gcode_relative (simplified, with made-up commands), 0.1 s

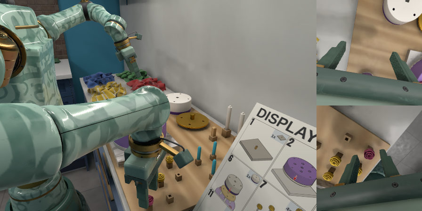R 342 -387 64, 0 0 -100, -63 -77 0, 42. L 447 190 192, 34 3 -94, 9 -100 0, 91. Base. Camera 256 -721 431, 29 87 -40, 95 -32 -1

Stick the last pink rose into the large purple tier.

T1 G91 G1 X0.2 Y0.0 Z-3.0 A0.0 B0.0 C-0.5 S42.4
